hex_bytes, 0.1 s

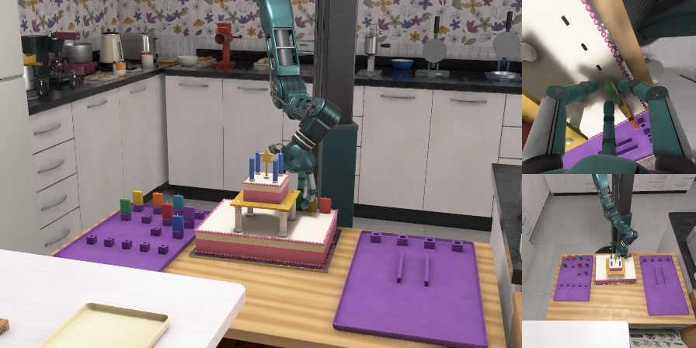R 100 554 1580, 2 100 9, 97 -4 23, 35, tips 0 -26 153, 22 13 153, -23 13 153. Base. Camera 653, 0 29 96, 100 -1 0

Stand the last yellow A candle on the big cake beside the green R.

8078037A9800800800C69800800800800800800800800800800800800
